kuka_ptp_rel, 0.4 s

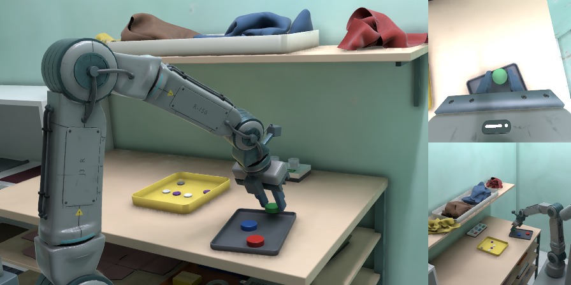R joints 21 3 -2 119 17 31 -30, 515 -158 40, 49 -5 -87, -10 -99 -1, 35. Torso joints 279. Base. Camera -459 -610 451, 83 51 -24, 51 -86 -6

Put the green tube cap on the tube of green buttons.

PTP_REL {A1 -5.33, A2 8.63, A3 0.81, A4 -14.68, A5 -6.99, A6 4.66, A7 11.98}
GRIP(32.6)
